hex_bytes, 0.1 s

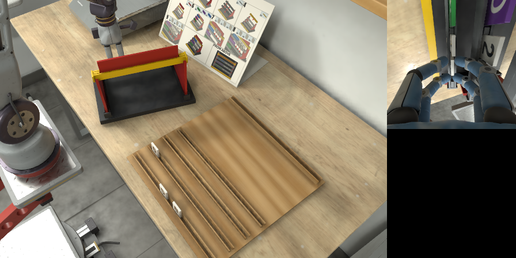R -265 794 882, 3 100 -8, 30 -9 -95, 10, tips 19 -13 146, 18 14 146, -18 10 145, -18 -9 145. Base. Camera 900, 0 80 60, 100 0 0

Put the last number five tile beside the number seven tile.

800800800800800800E828008008008008008008008038108007F0810800800800
